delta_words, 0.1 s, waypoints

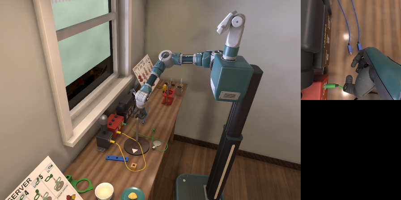R -65 920 1231, -53 83 -18, 57 51 65, 12, tips 17 28 106, 18 66 108, 6 43 74, -10 40 66, -21 39 59. Base. Camera 1006, 3 52 85, 100 -6 0

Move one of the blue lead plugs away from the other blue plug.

R right 12 down 6 away 13 tipaway 1 cw 9 tipright 2 close 1t500500500i500500500m500500500r500500500l501500500 B500500500
